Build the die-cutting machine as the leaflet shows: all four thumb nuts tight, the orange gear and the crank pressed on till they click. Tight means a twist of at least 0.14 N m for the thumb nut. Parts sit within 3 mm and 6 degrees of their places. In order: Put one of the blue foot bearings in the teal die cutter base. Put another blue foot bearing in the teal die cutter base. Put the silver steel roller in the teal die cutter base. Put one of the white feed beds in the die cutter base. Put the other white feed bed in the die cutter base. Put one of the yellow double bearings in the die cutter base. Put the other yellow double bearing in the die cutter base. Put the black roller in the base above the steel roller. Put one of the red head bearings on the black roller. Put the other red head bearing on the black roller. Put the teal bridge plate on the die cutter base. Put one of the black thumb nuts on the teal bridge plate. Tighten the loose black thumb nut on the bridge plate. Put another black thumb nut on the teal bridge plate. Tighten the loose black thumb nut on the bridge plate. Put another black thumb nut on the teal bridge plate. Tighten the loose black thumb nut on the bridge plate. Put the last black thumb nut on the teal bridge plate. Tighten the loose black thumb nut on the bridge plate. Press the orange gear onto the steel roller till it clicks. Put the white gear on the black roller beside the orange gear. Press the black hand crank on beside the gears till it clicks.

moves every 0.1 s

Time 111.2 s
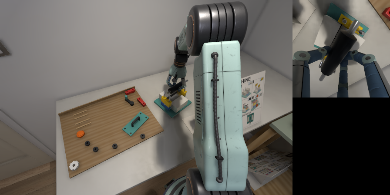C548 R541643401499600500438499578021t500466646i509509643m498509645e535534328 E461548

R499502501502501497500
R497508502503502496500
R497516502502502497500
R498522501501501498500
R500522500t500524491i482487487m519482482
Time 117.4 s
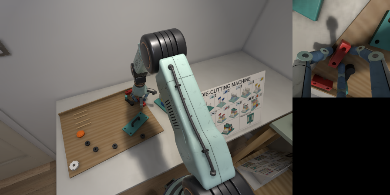C548 R490673397500600500420500440040t500472646i524514647m476515646e509551336 E461548

Rt500505500m503498500
Rt500505500i495497500m503498500
Rt500505500i495497500m503498500
Rt500505500i495497500m503498500
Rt500499500i499499499m503498500
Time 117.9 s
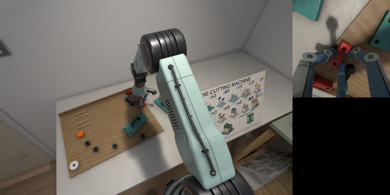C548 R490673397500600500420500440029t500478647i518511647m480512646e510551336 E461548

Ri500500499m504497500
Rt500499499
Rt500501500m504497500
Rt500501500m504497500
Ri499499499m501499499
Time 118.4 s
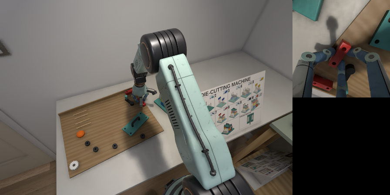C548 R490673397500600500420500440027t500476647i518511646m484510647e510551336 E461548

Rt500505498i495496498m505497497
Rt500507497i492495497m507495496
Rt500507497
Rt500507497i495496498
hold
hold
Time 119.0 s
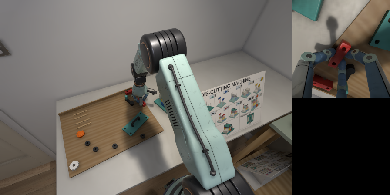C548 R490673397500600500420500440020t500477646i513509645m488509645e510551336 E461548

R500492500
R500483500
R500472500
R500463501i499495498m502495498
R500458500
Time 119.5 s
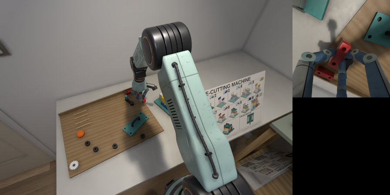C548 R490661397500600500420500440020t500477646i513509645m488509645e511545332 E461548

R501458500
R506461501i497497499m503496498
R514466503
R529479506500500499500
R543489509501499498500
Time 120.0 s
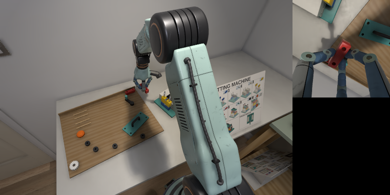C548 R497643398500600501420500440020t500477646i512509645m488509645e516536326 E461548

R553495510501499498500
R557495511501499498500
R559495511501499498500
R560495511502499498500
R559496511
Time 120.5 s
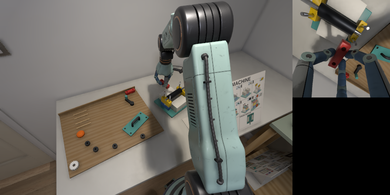C548 R527640404503600503421504438019t500477646i512509645m488509645e528534327 E461548

R557496511501500498500
R551497510501500498500
R542498508502499498500
R527504505
R515508503
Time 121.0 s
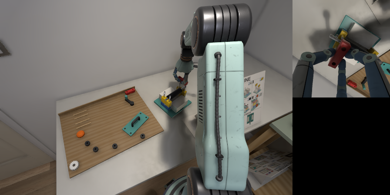C548 R552639409505600505422507438019t500477646i512509645m488509645e538536330 E461548

R505507501
hold
R500500500
hold
hold
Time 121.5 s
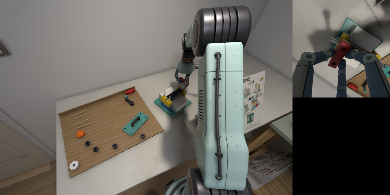C548 R554641409505600506422508438019t500477646i512509645m488509645e539536330 E461548

R500501500498500501500
R500501501496500501500
R500503501497500501500
R500505500
R500505499
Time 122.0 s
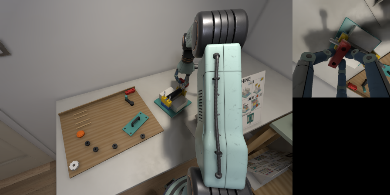C548 R554643409504600502422504437019t500477646i512509645m488509645e540538332 E461548

R500505500t500507498i498495498
R500505500
R500505500
R500505500i498497498
R500504500
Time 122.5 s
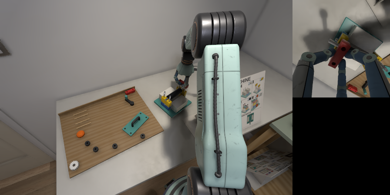C548 R554645409504600502422504437019t500477647i512509644m488509645e540540333 E461548

R500502500
hold
R500500500
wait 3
R500500500501501500500
R500500499502501500500
hold
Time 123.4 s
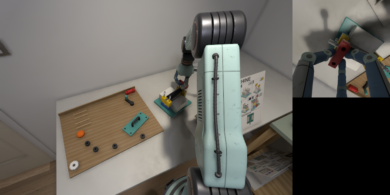C548 R554646409504600503421505438019t500477647i512509644m488509645e540539333 E461548

R500500500501500499500
R499501500501500499500
R499501499501500500500
R500501499501500500500
R500503500
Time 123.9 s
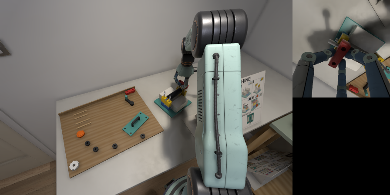C548 R554646409505600505422507438019t500477647i512509644m488509645e539538332 E461548

R500505500
R500505500
R500505500
R500506500
R500506500
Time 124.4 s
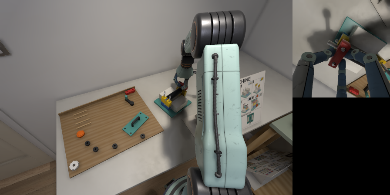C548 R554649409505600505422507438019t500477647i512509644m488509645e539540333 E461548

R500505500
R500505500
R500505500
R500505500
R500506500
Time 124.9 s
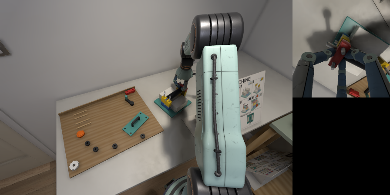C548 R554652409505600505422507438019t500477647i512509644m489509644e539541334 E461548

R500500500
hold
hold
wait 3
Ri498497499
Rt500504498i501499500m499498500
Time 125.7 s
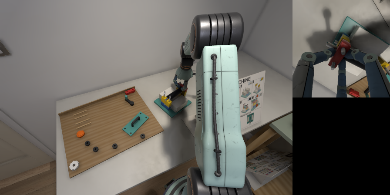C548 R554652409505600505422507438019t500477647i512509644m489509644e539541334 E461548

Rt500498499i508502502m492502501
Rt500494500i512505503m487505502
Rt500494500i512505502m487505502
Ri508504501
Ri503502500
